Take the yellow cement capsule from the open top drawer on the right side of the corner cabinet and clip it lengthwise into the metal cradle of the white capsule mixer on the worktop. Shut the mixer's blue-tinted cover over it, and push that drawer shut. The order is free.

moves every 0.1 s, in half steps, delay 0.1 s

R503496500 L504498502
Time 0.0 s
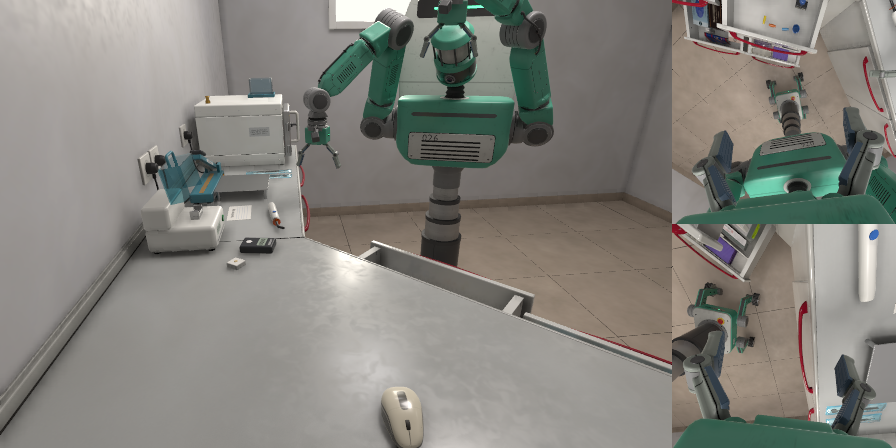C524 R485596586500600500404500527116e548491614 L575511546500600500404500528116e641493587

B504498506
B514493518
B524488530
B525487531
R496502498 B516492520
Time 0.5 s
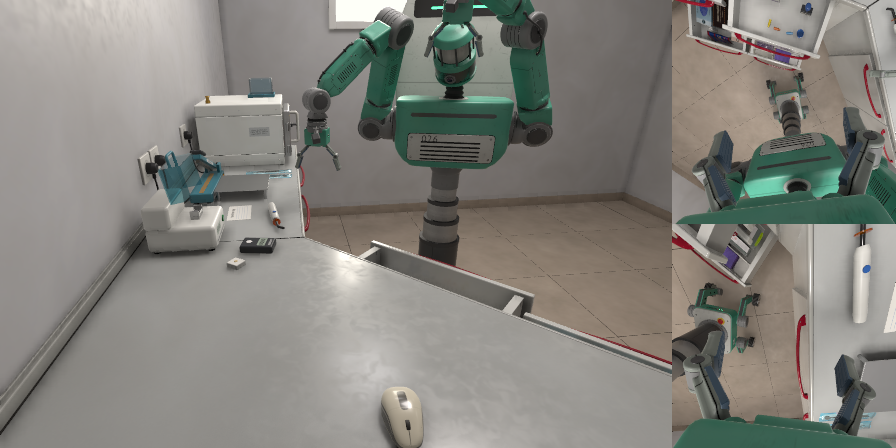C524 R484596571500600500402500521116e544491603 L577511537500600500402500521116e638494583

hold
hold
hold
hold
hold
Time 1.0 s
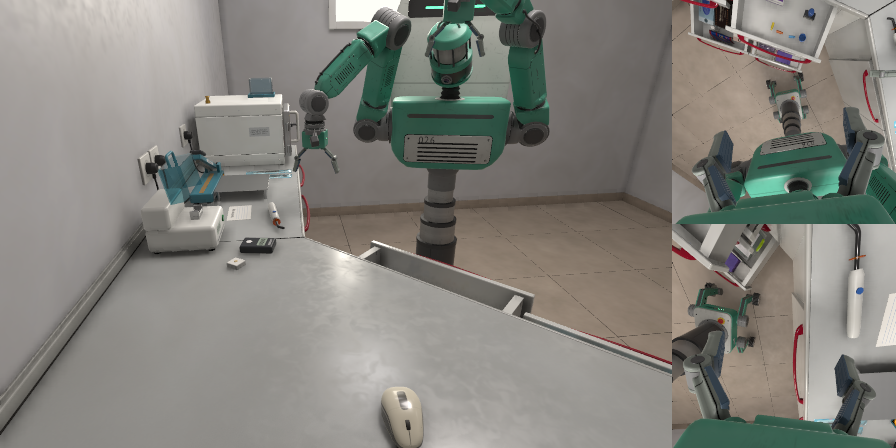C524 R484596569500600500402500520116e545491601 L578511536500600500402500520116e639493583

hold
hold
hold
hold
hold
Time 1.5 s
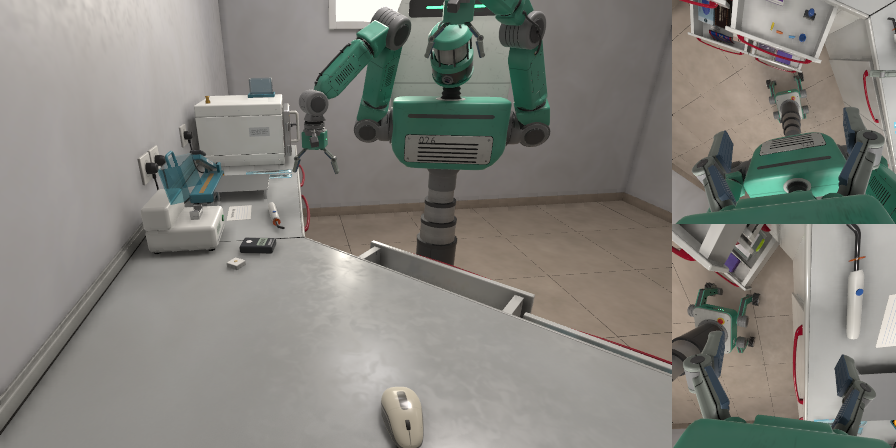C524 R483596569500600500402500520116e543491601 L576511537500600500402500520116e638493582

R519500486500504500496 L512516496500502500495e517496492
R536506468500506500489 L517540490498506501486e536490488
R558512447500510500500e518510487 L524564482497510502500e552486489
R570514433500514500481e504504495 L529580476497512502477
R576514425498516501500e496500495 L531590474497514502500
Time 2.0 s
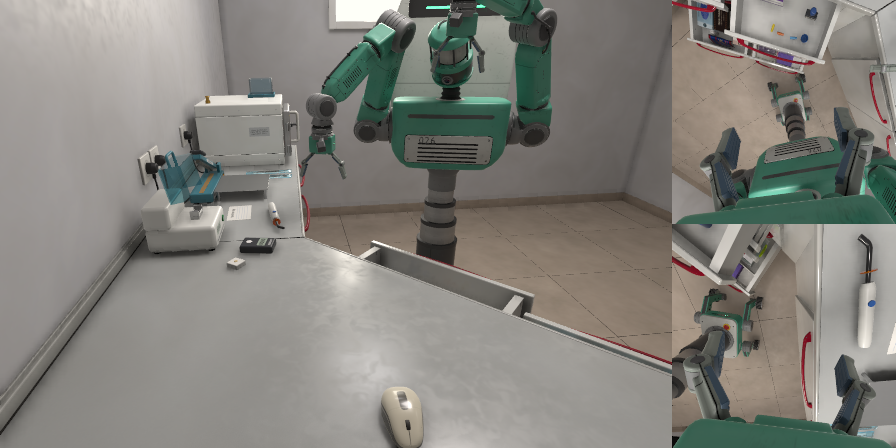C524 R495599557500600500404500528097e547493599 L581526532499600499404500527093e648490581

R580516423498516501488e493504488 L532596473497516502490
R581518422500516500500e491508482 L533598470497516502500
R581518422499516498493e486514475 L533598470498514501491
R580518420499516498500e487516470 L530596470497514500500
R578518421497516500492e486520465 L530596473496516501490
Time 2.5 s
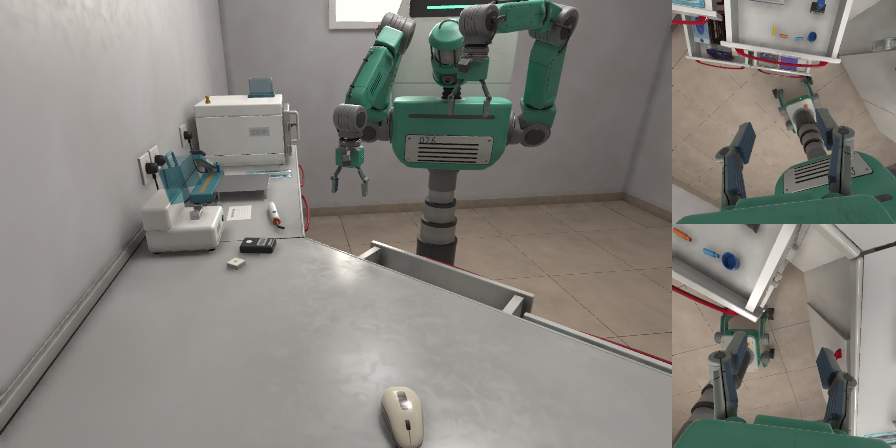C524 R513604538500600501408499540082e547495594 L588549525498600497408500538074e658490576

R578518421497516500500e487524460 L530596473497516502500
R580518423499516498493e488530457 L533596470497514502491
R581518422499516498500e488534451 L533596470497514502500
R580518420500516500493e489540448 L531598472497514502491
R578516421498516501500e488544447 L530596473497516502500
